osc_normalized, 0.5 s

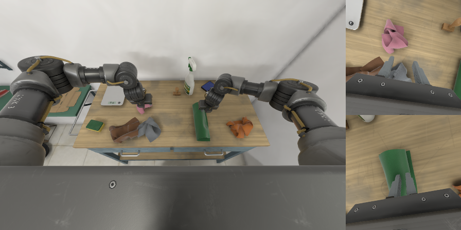R 551 -212 921, 26 0 -97, 1 -100 0, 14. L 545 168 1001, 38 0 -93, 0 -100 0, 50. Base. Head 0 59. Camera 118 0 1573, 52 0 -86, 0 -100 0

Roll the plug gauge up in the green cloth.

[0.000, -0.006, -0.001, 0.000, 0.000, 0.000, 0.75, 0.000, 0.000, 0.000, 0.000, 0.000, 0.000, 0.10, 0.000, 0.000, 0.000, 0.000, 0.000]
